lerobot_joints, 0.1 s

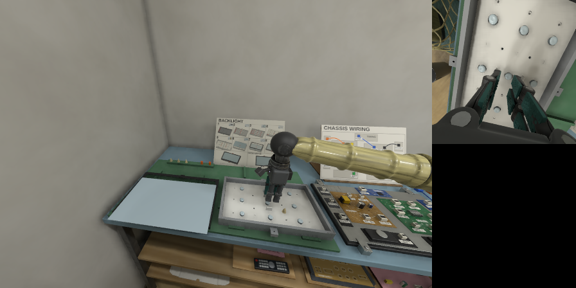R joints 112 70 80 131 -77 -93 -13, 534 -296 90, 0 0 -100, 96 -28 0, 25. Torso joints 486. Base. Head -8 27. Camera 140 -13 543, 88 -12 -46, -13 -99 0
{"j1.pos": 111.9, "j2.pos": 69.7, "j3.pos": 80.1, "j4.pos": 131.0, "j5.pos": -77.3, "j6.pos": -93.0, "j7.pos": -13.0, "grip.pos": 22, "t1.pos": 485.6, "forward.pos": 0.0, "left.pos": 0.0, "turn_left.pos": 0.0, "pan.pos": -7.7, "tilt.pos": 27.3}

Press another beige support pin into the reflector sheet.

{"j1.pos": 109.9, "j2.pos": 63.1, "j3.pos": 80.8, "j4.pos": 126.8, "j5.pos": -77.7, "j6.pos": -91.5, "j7.pos": -10.9, "grip.pos": 22, "t1.pos": 485.4, "forward.pos": 0.0, "left.pos": 0.0, "turn_left.pos": 0.0, "pan.pos": -7.7, "tilt.pos": 27.4}
